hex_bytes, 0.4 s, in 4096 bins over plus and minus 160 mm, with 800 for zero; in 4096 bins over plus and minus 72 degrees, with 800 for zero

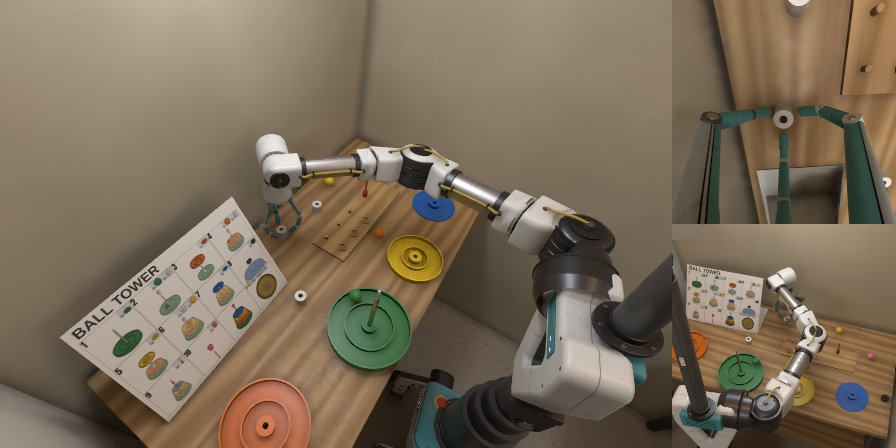R -130 826 678, 0 100 0, 39 0 -92, 45, tips 0 -29 200, 25 15 199, -25 14 199. Base. Camera 862, 4 76 65, 100 -5 0

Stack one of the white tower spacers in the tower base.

7F780680F800800800C0E8008208007E37EB8018187F8800800800800
